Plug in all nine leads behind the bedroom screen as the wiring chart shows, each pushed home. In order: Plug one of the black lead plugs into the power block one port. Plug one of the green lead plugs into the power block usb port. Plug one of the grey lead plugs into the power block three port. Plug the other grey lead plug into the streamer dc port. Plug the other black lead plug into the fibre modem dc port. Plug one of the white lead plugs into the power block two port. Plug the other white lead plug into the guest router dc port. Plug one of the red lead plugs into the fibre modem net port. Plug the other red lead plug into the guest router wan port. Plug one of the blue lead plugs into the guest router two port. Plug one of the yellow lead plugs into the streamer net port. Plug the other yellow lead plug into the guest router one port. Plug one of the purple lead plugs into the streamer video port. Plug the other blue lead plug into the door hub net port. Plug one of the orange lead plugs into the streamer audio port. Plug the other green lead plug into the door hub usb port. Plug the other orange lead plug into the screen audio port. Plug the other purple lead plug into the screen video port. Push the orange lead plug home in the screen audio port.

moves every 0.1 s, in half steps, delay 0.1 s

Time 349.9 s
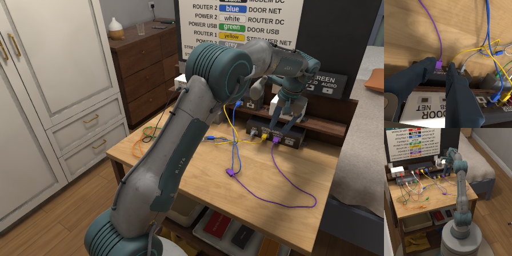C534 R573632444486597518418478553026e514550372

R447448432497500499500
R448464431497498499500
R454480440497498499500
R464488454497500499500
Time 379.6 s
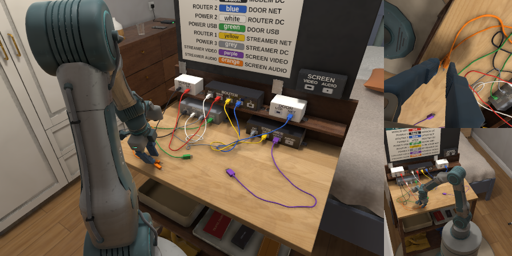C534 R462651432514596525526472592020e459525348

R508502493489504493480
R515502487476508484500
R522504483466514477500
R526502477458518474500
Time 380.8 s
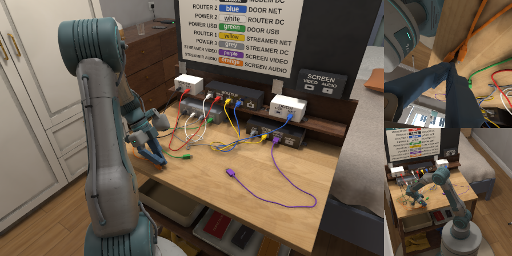C534 R470657425542586472544507590000e454536376

R499504538
R498502540
R498502536
R499498529
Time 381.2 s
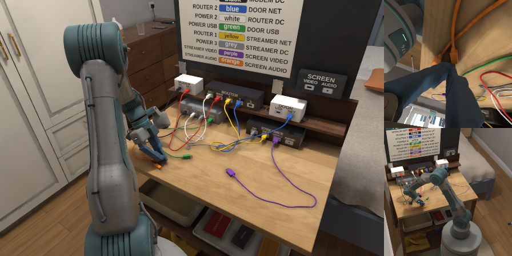C534 R470657433542586472544507590000e453539381

R499478513
R501456497
R500448491
R501458493
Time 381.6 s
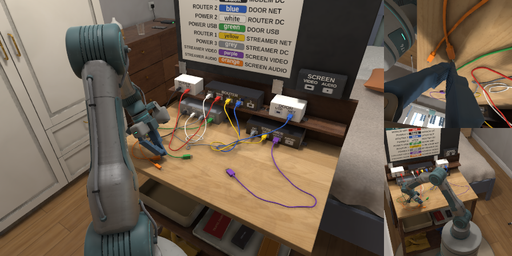C534 R470653436542586472544507590000e453539381

R499478498
R500492500
hold
hold
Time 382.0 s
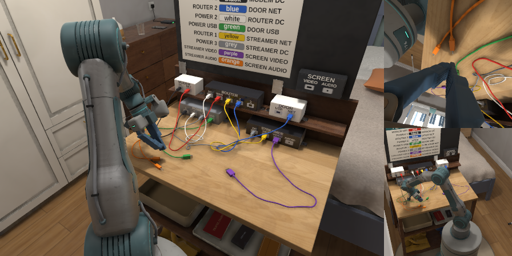C534 R470647436542587473544507590000e454537378

R497504499509488505520
R491508500518476512500
R485510500527464519500
R482512502532458524500
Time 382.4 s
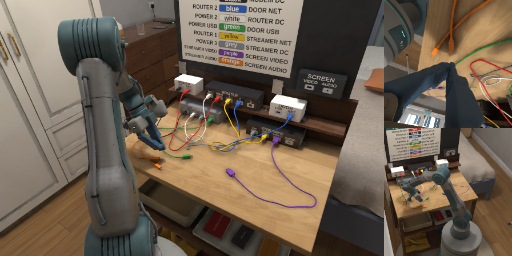C534 R469648436541589481536503593002e454534373

R478510505536454529500
R476510504534456531500
R478510502530460531500
R480508502525466527500
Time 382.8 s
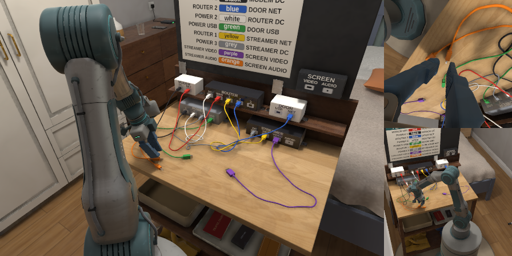C534 R464650437525596513507485599020e458527358

R486504501517478519500
R492502500510488512500
R496504498504494508500
R498502498502496504500
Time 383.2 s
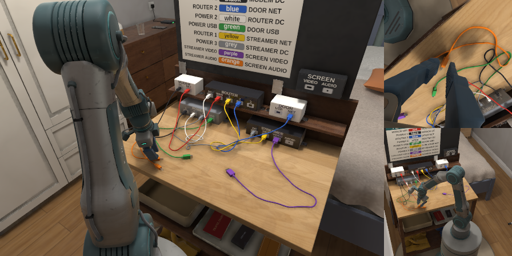C534 R461651438507596528492472596020e460525351

R500502498502498502500
hold
R500502498
hold
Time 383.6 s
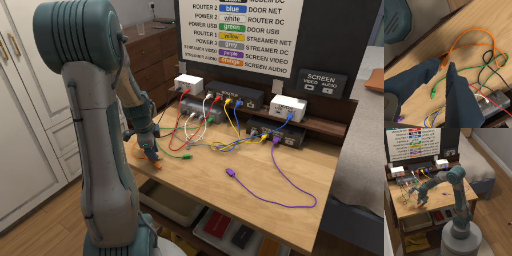C534 R461651438505595529491471595020e461525350

hold
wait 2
R506508500500508500500
R512518505500516500500
R516528507500520502500
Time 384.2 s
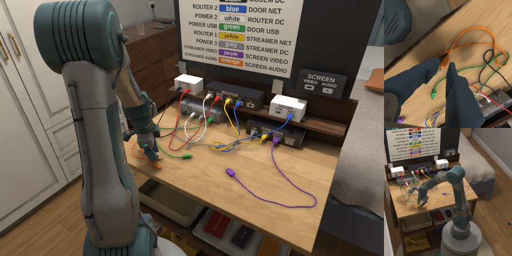C534 R462652438506595529495471596020e461525351

R516532506502520502500
R510530504502514500500
R504528500500506500493
R502524500
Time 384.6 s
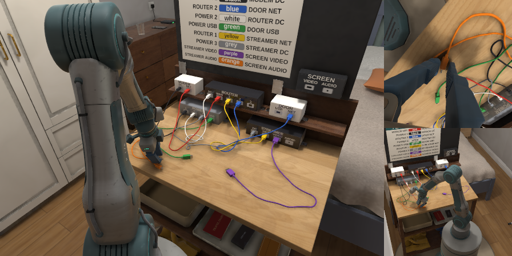C534 R464657440508595529506471595018e461527357

R502524498500500500493
R500514502
R500512502502500498495
R500510502500500498495
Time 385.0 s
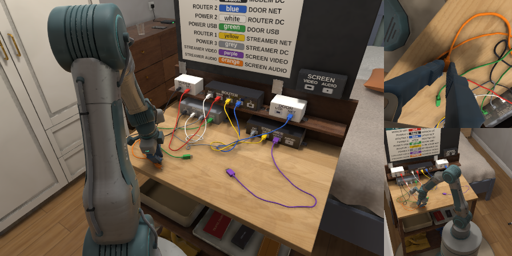C534 R464659440508596528506471595004e461528359

R500508500500500500507
hold
hold
hold
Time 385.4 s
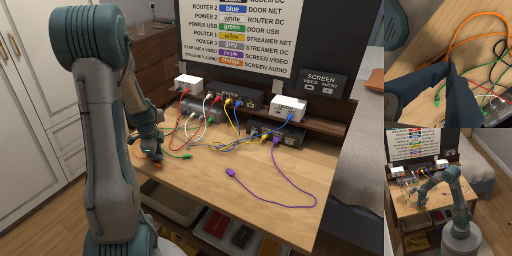C534 R464659440508595529506471595001e461528360

R501508494
R501502494
R501494494
R500484496
R500478498
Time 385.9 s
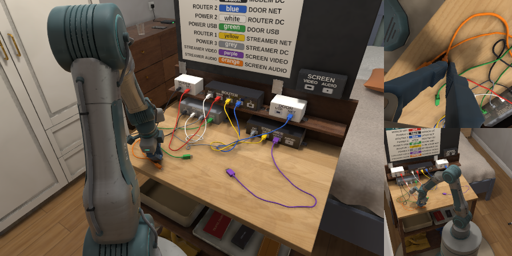C534 R464658440508596528506471596004e461528359

R500482498
hold
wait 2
R500502498500500500515
hold
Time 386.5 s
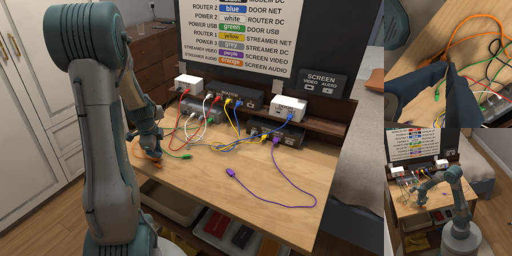C534 R464655440508596528506471596004e461527356

hold
hold
hold
hold
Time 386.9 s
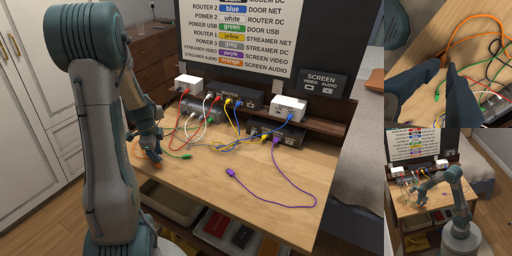C534 R464655440508596528506471596019e461527356

R500496498
R502486496
R502482496
R502486496
R500492498
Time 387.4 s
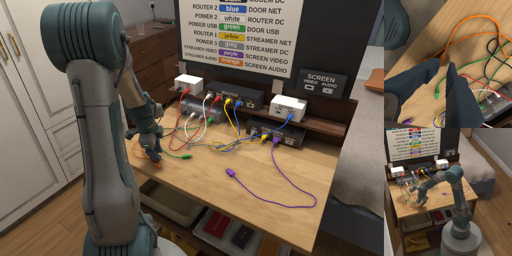C534 R464653440508596528506471596019e461526354

R500496498
hold
hold
R500500498
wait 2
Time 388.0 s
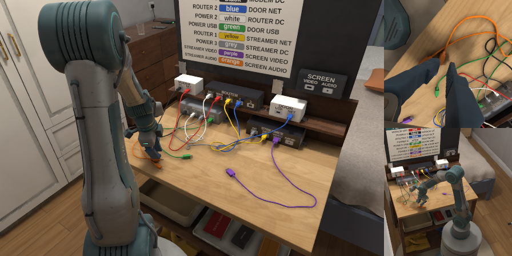C534 R464652440508596528506471596019e461526353

hold
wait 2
R526500494502504498500
R545504490502508498500
R543520490502508500500
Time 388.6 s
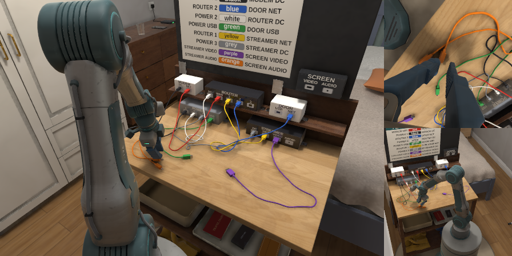C534 R467651439510595529508471595019e461526352

R525536493500504500500
R512542496
R504534497
R498516498
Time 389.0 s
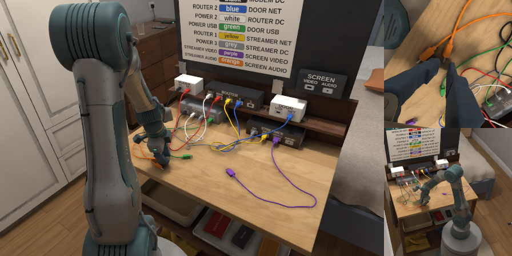C534 R472658438510595528510471595019e463527356

R494498499500502500511
R488494500
R482498500
R470502500
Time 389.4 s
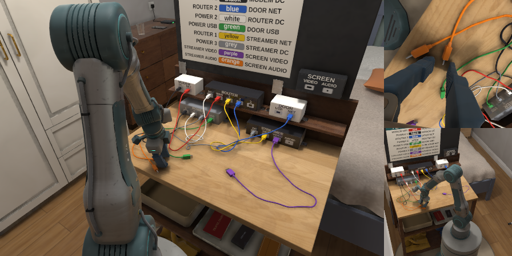C534 R471658438510595528511471595030e463527357

R462502503
R464502503
R472504502
R484502500
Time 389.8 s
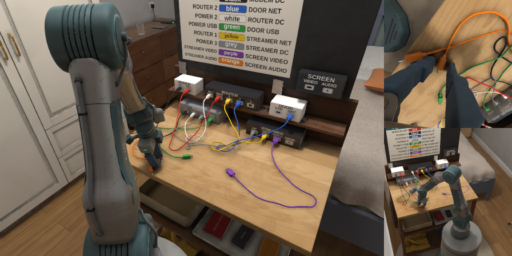C534 R464658439511595528511471595030e460527358

R494502499502500500488
hold
hold
R500502498
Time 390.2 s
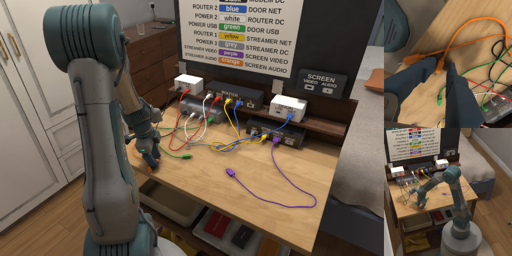C534 R462658439511595528511470595019e460527358

hold
hold
R500504498
R500508498
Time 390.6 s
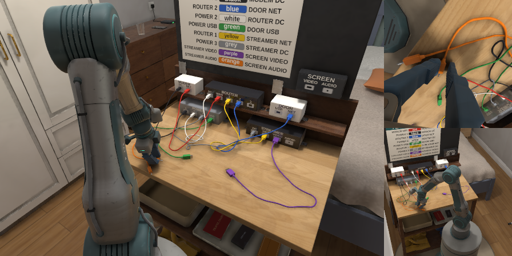C534 R462658440511595529511470595018e460527358

R502510498500500500503
hold
hold
hold
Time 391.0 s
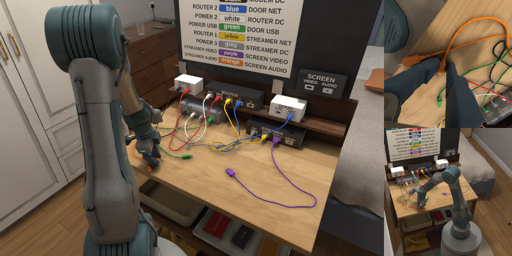C534 R462659440511595529511470595020e460528359

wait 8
R499506494500502502503
R499508490498502502497
R497510490498502502500
R497512490498502500493
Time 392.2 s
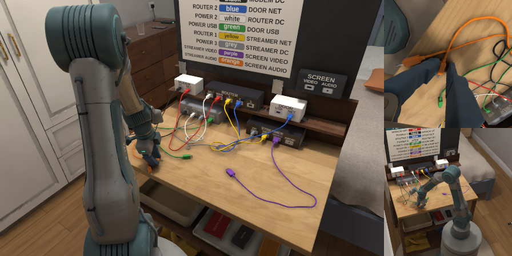C534 R462659440510595528512470595020e460528359

R497510496
hold
R499512496
hold
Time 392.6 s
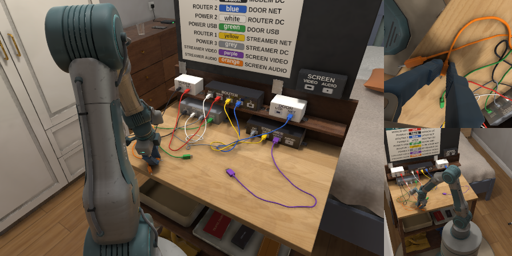C534 R462660439510595528513471595013e460528359

hold
R499512496500500500497
hold
R497512496498500498494
hold
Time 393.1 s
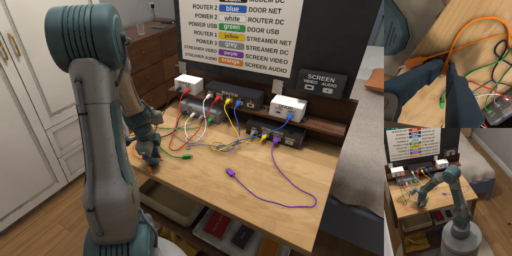C534 R462660439509595529513470594011e460528359

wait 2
R497510496
R497504496
R497494496
R499482496
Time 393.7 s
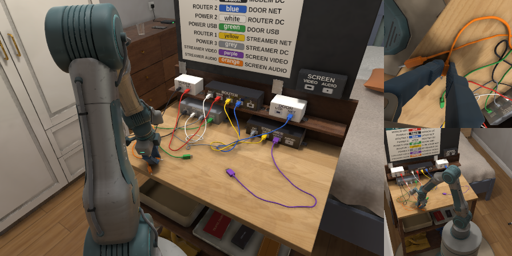C534 R462660439510595528513471595010e460528359

R500472498
R502482498
hold
hold
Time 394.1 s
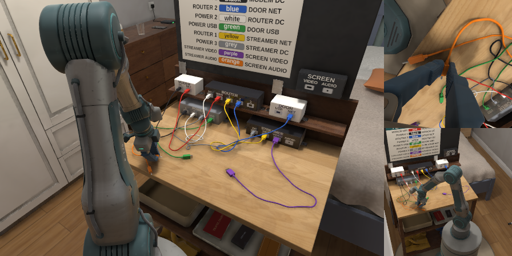C534 R462656438510596528513471595010e460526355

R500500498
R502500498
R515498494502508500500
R535498488500518500500
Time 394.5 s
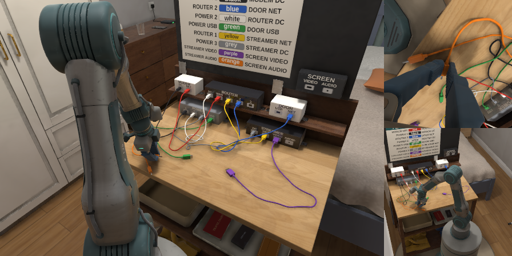C534 R462655438510596528513471595010e460526355

R553496480500528500500
R568498475500536500500
R574502469500540500500
R572508468499540498500
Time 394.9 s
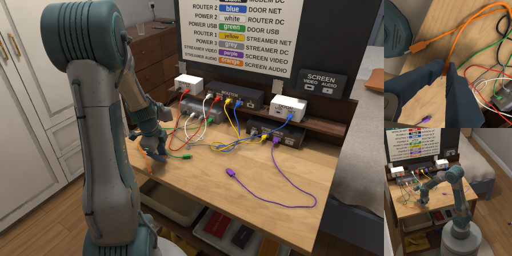C534 R472655435514596526530471591010e462526353

R562514471499536498500
R548518475501528497500
R529524482501518497500
R513526491499508498510
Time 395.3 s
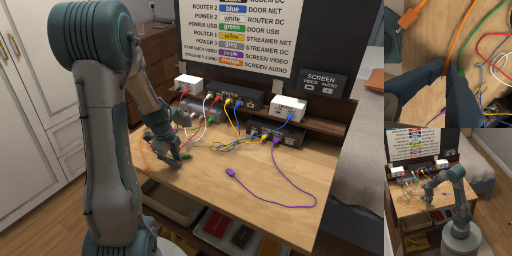C534 R485657430520596521552471581010e465526353

R502518496499502498508
R500508497
R499508496500500500500
hold
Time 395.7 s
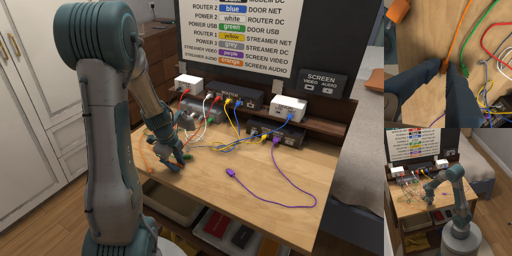C534 R486660429521595520554471579018e465526355

hold
hold
hold
R494484495497504500500
R486458491496506501500
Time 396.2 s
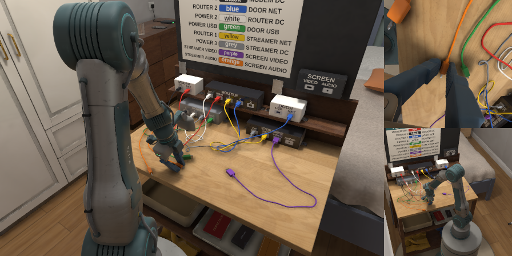C534 R486660429521596520555471579017e466526355

R472428489494510502500
R462414489492512503500
R457414491491514505500
R460422492491512505500
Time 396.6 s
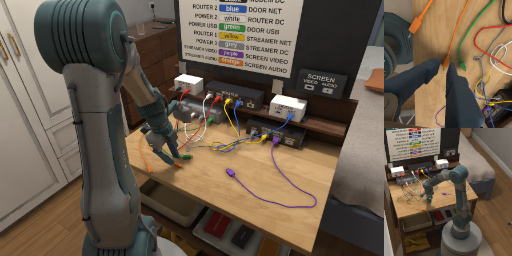C534 R481647427521597515560475576018e463524345

R469440495494510505500
R479460495496506504500
R490480495
hold
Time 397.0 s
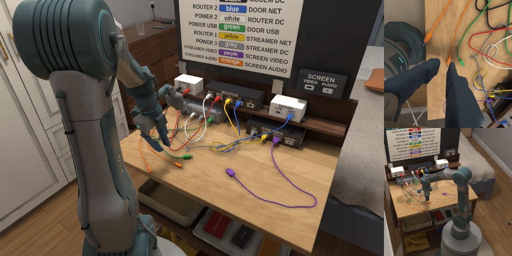C534 R475634426519598509566480572018e462523339

hold
hold
R497504500500484500503
R497506500500466500500
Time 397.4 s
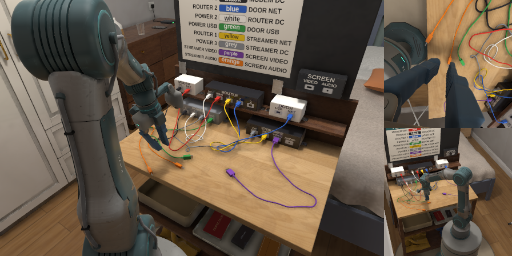C534 R474633425519598509566481572018e462523338

R494506500501452499500
R494506499503444500500
R492508498503438501500
R491508500503436501500
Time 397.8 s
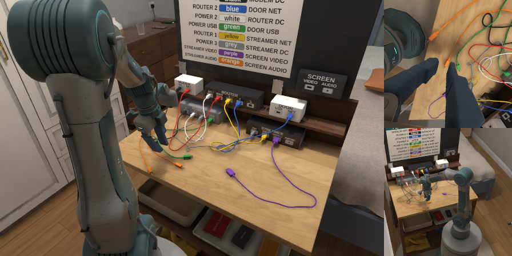C534 R473634426516598515541480589021e462522336

R491508499503436501500
R491508498502438502500
R492508497502438500500
R490508498502438500500
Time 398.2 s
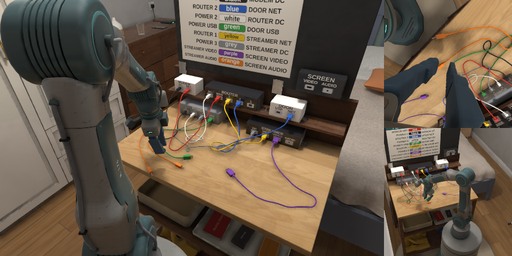C534 R471635426507598521498479598021e463522333

R490508499502438502500
R490508498501436502500
R491508497502436501500
R490508497502436501500
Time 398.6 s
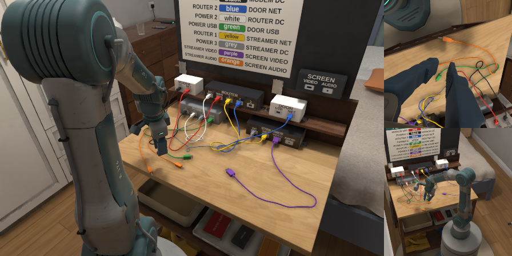C534 R469636426497597523456478587021e463522333

R490508496501438503500
R491508498500438503500
R492508497501436501500
R491508495500436500500
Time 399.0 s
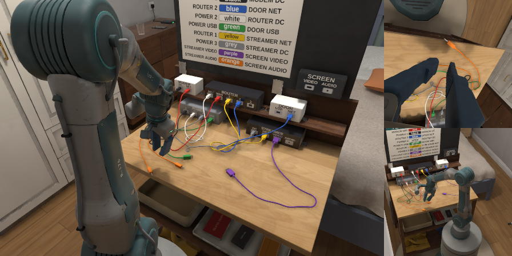C534 R467638426486597520422477559021e464522336

R491508494501438502500
R491508495501438502500
R492508496501436502500
R490508494500436502500
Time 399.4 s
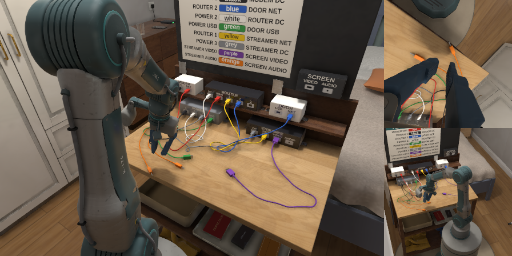C534 R466639425479597512405477519021e465523341

R491508495500438502500
R492508494500438502500
R493508495500438502500
R493508494500438500500
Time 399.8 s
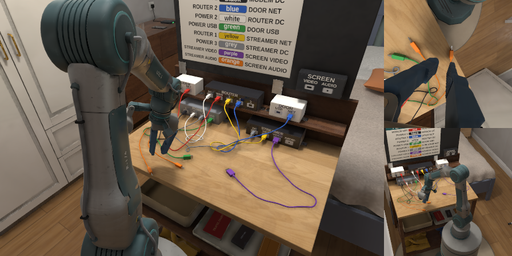C534 R464641424475597501406476475021e466524348

R494508493500438500500
R495508493499436502500
R494508494499436502500
R494508495499438502500
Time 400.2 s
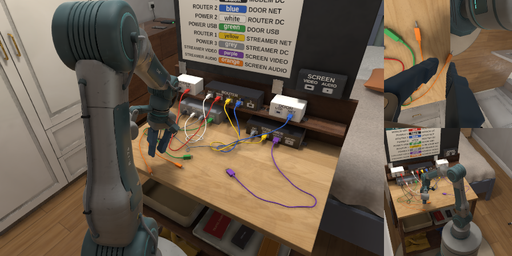C534 R463642423476597490427475436021e466526354

R494508494500438500500
R496508495500438500500
R497508495497438499500
R496508495498438501500
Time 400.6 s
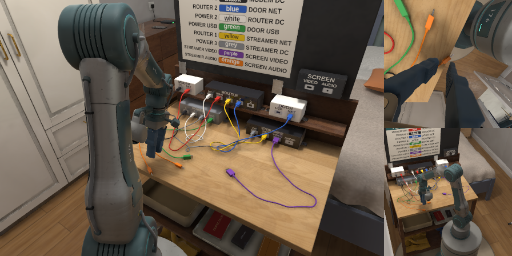C534 R462643423483596480463475411021e465528359

R496510495498438501500
R497508495500438500500
R498508496500438500500
R496508496500438500500
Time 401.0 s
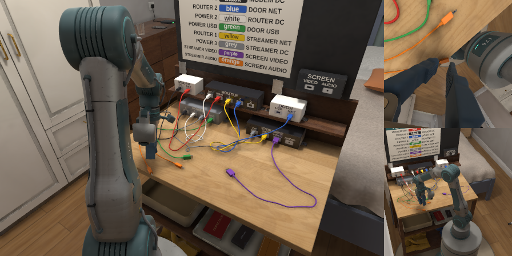C534 R461645422494596473505473404021e463529363

R498508498500438500500
R499508498501438498500
R499508497501438498500
R497508496498438499500
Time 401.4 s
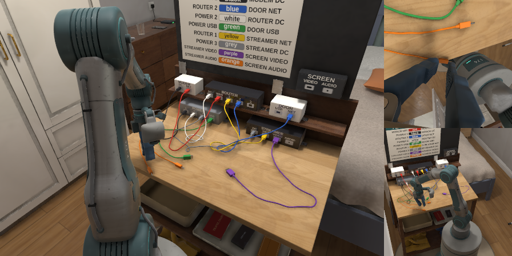C534 R460646422507596473547473416021e460529364

R497508498498438499500
R498508499500438500500
R497508500501438499500
R497508500502438499500
